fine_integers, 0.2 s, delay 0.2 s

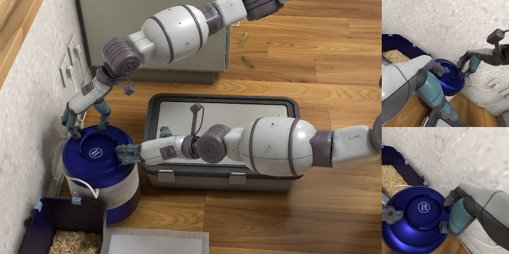R 898 -657 271, 2 1 -100, 92 -40 2, 49, tips 19 27 151, 31 98 154, 6 94 154. L 815 -513 278, -14 -83 -54, -99 13 6, 118, tips 21 13 152, 31 -128 154, 14 -125 155. Camera 1369 351 1396, -45 -53 -72, -76 65 -1
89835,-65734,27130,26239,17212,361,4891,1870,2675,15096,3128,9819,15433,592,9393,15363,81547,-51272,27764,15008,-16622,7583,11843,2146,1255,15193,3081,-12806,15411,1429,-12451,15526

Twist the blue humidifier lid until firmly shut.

87775,-65080,25257,27469,15477,-29,5746,2124,1862,15312,3000,9602,15432,616,9611,15467,82714,-49935,24570,16120,-15508,6753,11350,2136,1348,15195,3003,-12882,15423,-1095,-11368,15409
